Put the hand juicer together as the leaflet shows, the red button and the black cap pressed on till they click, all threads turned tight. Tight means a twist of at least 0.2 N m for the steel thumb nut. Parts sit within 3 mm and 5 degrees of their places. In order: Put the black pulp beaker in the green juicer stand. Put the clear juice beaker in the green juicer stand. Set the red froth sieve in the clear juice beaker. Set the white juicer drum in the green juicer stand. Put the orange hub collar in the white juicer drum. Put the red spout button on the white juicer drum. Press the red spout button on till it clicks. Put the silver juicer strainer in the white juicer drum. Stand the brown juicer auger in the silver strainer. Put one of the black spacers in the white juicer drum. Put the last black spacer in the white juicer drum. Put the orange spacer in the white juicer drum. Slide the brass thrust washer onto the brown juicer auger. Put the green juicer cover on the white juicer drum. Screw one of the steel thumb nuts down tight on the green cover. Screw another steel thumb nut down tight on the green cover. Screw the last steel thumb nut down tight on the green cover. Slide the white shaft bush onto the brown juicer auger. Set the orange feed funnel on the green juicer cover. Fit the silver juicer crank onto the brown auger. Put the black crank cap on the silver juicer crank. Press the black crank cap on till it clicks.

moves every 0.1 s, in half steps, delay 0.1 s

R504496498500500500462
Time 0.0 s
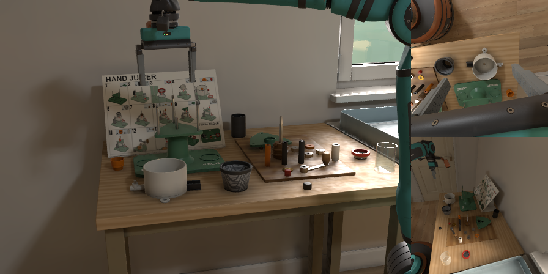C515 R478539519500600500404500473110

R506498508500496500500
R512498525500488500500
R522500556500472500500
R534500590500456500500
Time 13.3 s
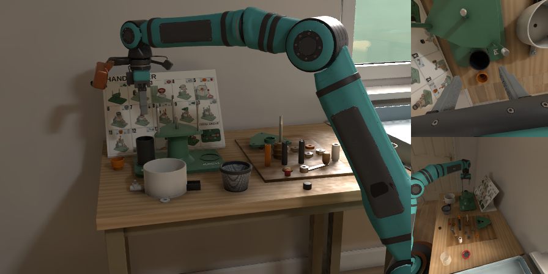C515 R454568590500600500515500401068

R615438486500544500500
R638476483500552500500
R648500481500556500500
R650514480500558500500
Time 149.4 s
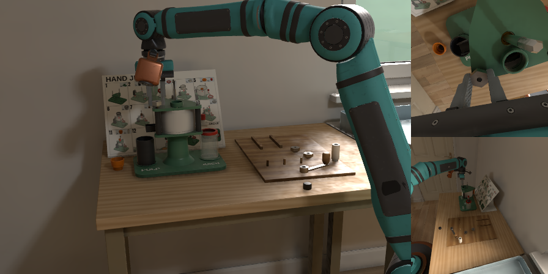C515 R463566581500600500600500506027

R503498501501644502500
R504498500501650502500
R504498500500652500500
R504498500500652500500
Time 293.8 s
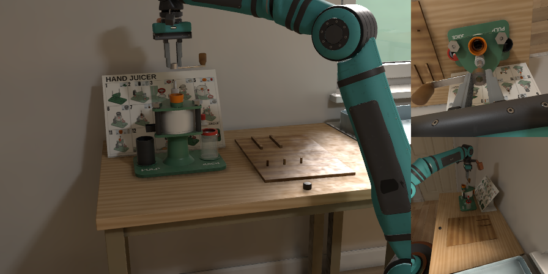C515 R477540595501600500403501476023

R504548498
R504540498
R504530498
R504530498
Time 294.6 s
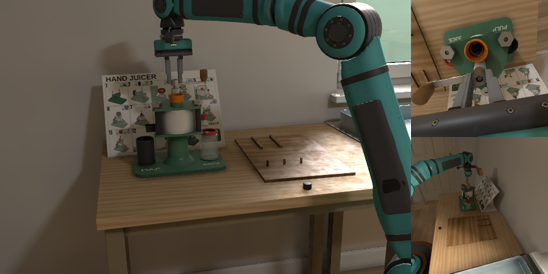C515 R477553595501600500402501481023

R502506499
hold
hold
hold
R504498498501500502513
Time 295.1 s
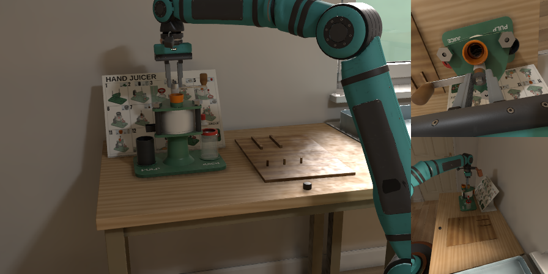C515 R477555595501600500402501481023

hold
hold
hold
R502488499
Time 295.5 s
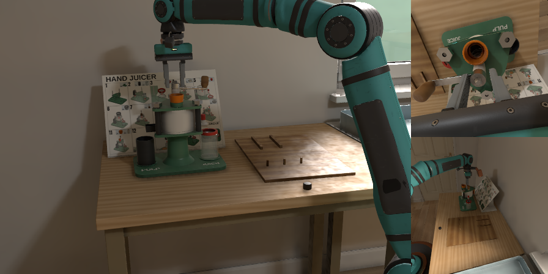C515 R477555595500600500402500481036

R502472499
R512452492
R529438482
R557446466500500500503
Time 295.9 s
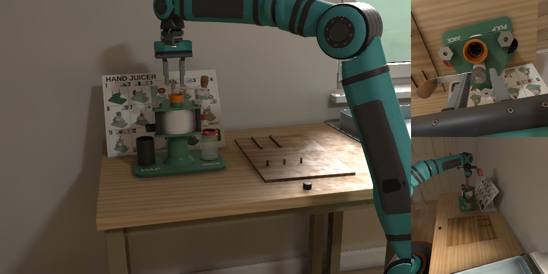C515 R477552595500600500402500481036

R586476448
R607510436
R621534427
R622548427
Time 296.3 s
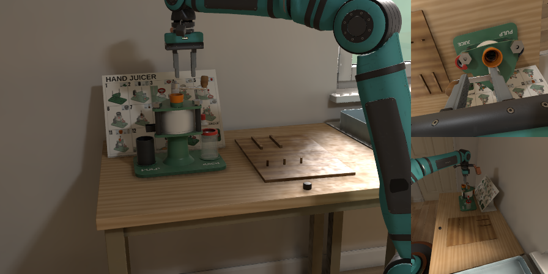C515 R490548587500600500402500481039

R624554426
R622560427
R621562427
R619566428
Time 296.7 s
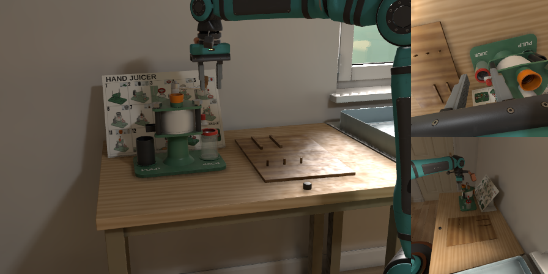C515 R507556577500600500402500481039

R620568430
R618572431
R616574432
R613578431
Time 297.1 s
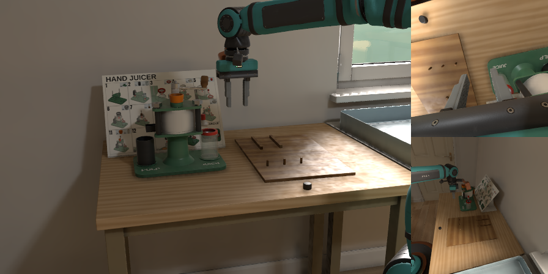C515 R526567566500600500402500481039

R612582434
R611584434
R609586435
R607588436
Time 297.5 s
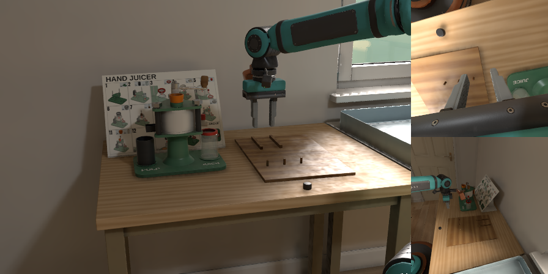C515 R543580555500600500402500481039

R605590437
R601594437
R594598442
R577592452
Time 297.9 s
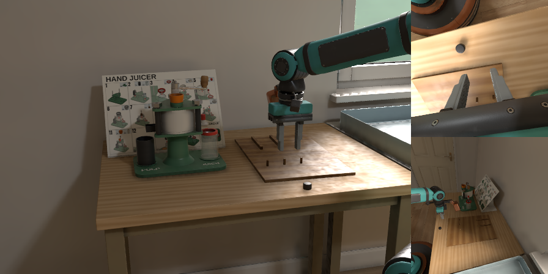C515 R560595546500600500402500481039

R552578469
R529556482
hold
hold
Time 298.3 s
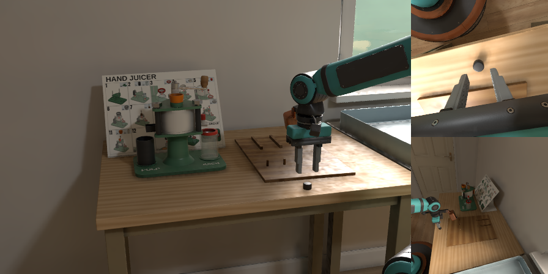C515 R570608540500600500402500481039

R501502497
hold
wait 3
R497498499
hold
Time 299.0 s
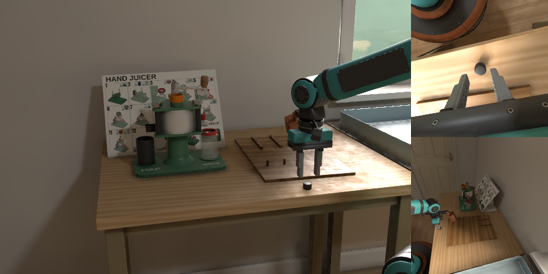C515 R570610539500600500402500481039

hold
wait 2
R499508498
R499520498
R499534498
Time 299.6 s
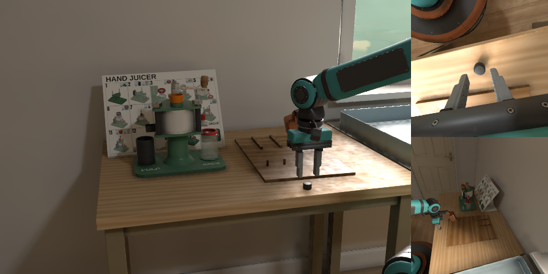C515 R570610539500600500402500481039

R501542497
R501540497
R502532499
R500518500
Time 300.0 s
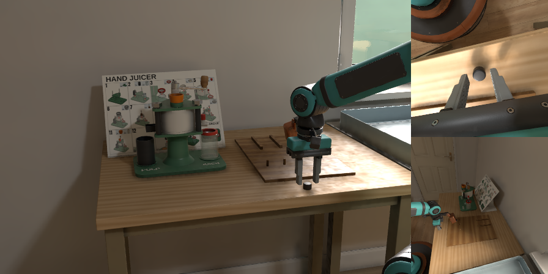C515 R570616539500600500402500481039

hold
hold
hold
R501498497500502500477
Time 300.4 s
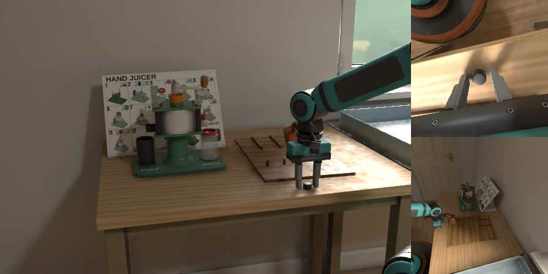C515 R570619539500600500402500481039

hold
hold
R501498497500500500500
R501490497
R501476497500500500492
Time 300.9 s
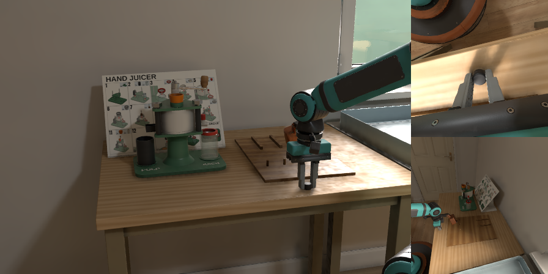C515 R570619539500600500402500482022

R491450504
R476420514
R455400526
R436394537
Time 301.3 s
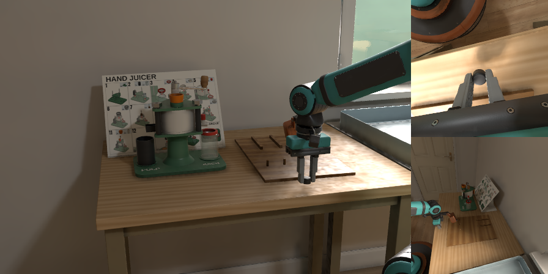C515 R569613540500600500402500482022

R422396546
R414398552
R410400554
R408400554
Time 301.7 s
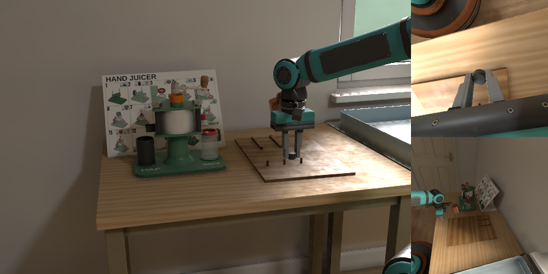C515 R558596547500600500402500482022

R406402553
R406404553
R404406554
R403408557
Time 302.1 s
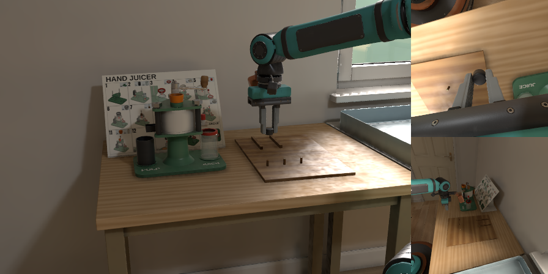C515 R543581555500600500402500482022

R401410558
R401412558
R399416559
R398418559
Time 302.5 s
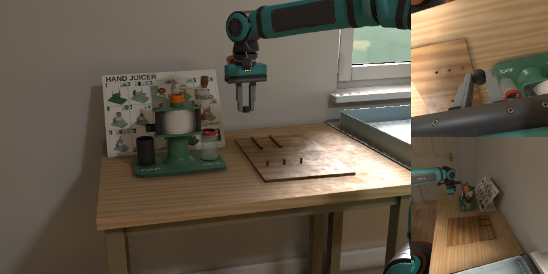C515 R527567565500600500402500482022

R397420562
R395422563
R395426563
R393430564
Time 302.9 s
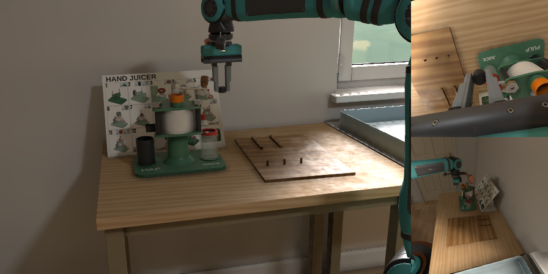C515 R511554575500600500402500482022

R391432565
R389436566
R391444565
R397458562
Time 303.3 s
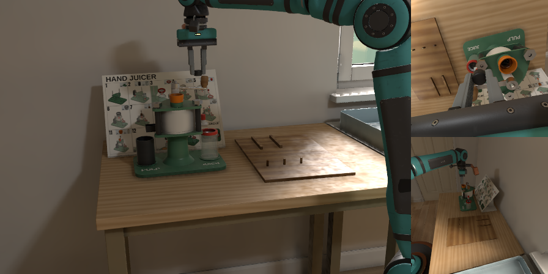C515 R493543585500600500402500482022

R416480551
R444504535
R469516519
hold
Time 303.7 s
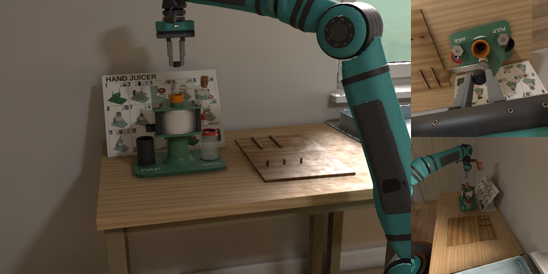C515 R478539594500600500402500482022

hold
R500502500
hold
hold
